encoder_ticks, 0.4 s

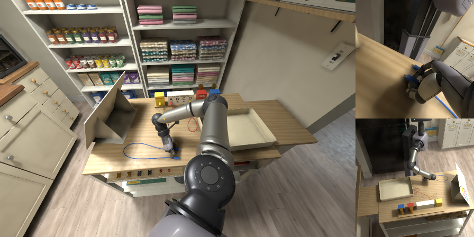R joints 85 80 64 102 115 92 83, 257 -322 855, -39 -25 -89, -52 85 -1, 4, tips 15 26 90, 15 48 92, 6 37 54, -9 36 48. Torso joints 803. Base. Head -58 49. Camera 92 -69 1473, 34 -56 -75, -85 -52 0
3018,2957,2775,3203,3356,3090,2996,4,15,26,90,15,48,92,6,37,54,-9,36,48,803,0,0,2048,1383,2604

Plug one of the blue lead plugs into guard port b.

3114,3024,2825,3297,3255,3176,2964,0,15,32,88,16,42,88,6,38,53,-9,36,47,803,0,0,2048,1383,2604
